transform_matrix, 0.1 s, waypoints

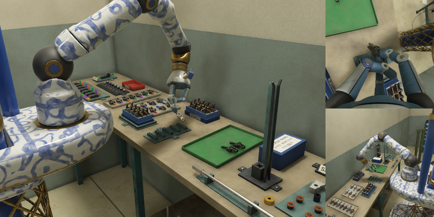R 472 -42 109, -42 -37 -83, -75 66 8, 14, tips 0 28 101, 8 4 144, -9 4 143. Base. Camera -178 -898 539, 53 77 -37, 81 -58 -4
matrix: -0.513 -0.749 -0.419 0.472 -0.654 0.657 -0.375 -0.042 0.556 0.082 -0.827 0.109; gripper: 0.014; thumb: 0.000 0.028 0.101; index: 0.008 0.004 0.144; middle: -0.009 0.004 0.143
base: 0.000 0.000 0.000

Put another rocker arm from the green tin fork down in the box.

matrix: -0.355 -0.781 -0.513 0.471 -0.800 0.538 -0.265 0.008 0.483 0.317 -0.816 0.119; gripper: 0.000; index: -0.002 0.002 0.139; middle: 0.003 0.003 0.138
base: 0.000 0.001 0.000
